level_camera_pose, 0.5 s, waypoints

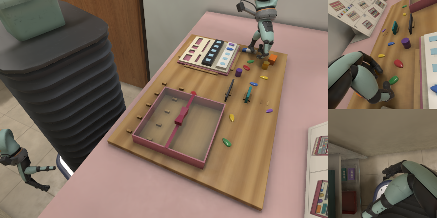R -427 704 312, 88 47 -3, -44 80 -41, 81, tips 13 -10 103, 18 89 104, 3 90 105. L 307 415 623, -19 98 -4, -27 -1 96, 12, tips 14 -22 91, 15 -57 91, 5 -37 63. Base. Camera 1255, -2 74 67, 100 2 0
R393676328588547497456580459081t500500500i500500500m500500500 L577604406481598496473499596012t500500500i500500500m500500500 B500500500

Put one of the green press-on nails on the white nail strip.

L574608404481598495469499595012t499501499
